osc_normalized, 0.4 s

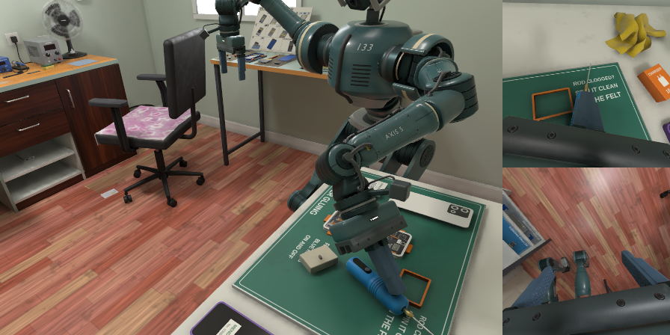R 398 -252 193, 0 0 -100, 0 -100 0, 110. L 592 571 54, 4 71 -71, 100 -6 0, 0. Base. Camera 967 781 492, -45 -75 -49, -84 54 -5

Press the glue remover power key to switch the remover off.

[0.000, 0.000, 0.000, 0.000, 0.000, 0.000, -1.00, 0.000, 0.001, 0.079, 0.000, 0.000, 0.000, 1.00, 0.000, 0.000, 0.000]
